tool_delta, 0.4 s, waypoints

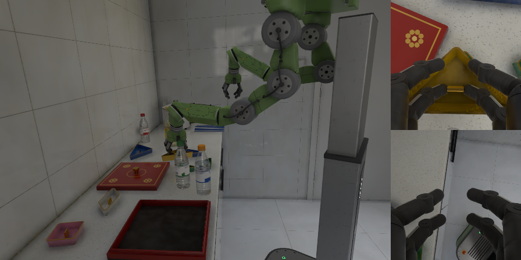R 211 190 1492, -2 91 42, 100 0 3, 27, tips 18 -22 146, 18 22 146, -18 22 146, -18 -22 146. L -122 418 1177, -12 89 43, 96 0 27, 27, tips 18 22 146, 18 -22 147, -18 -17 146, -18 17 146. Base. Camera 538, -1 26 97, 100 6 0

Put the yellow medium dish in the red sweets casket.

R500499500t500500500i500500500m500500500r500500500 L491409447493500513501t500500500i500499500m500517493r500483493 B500500500
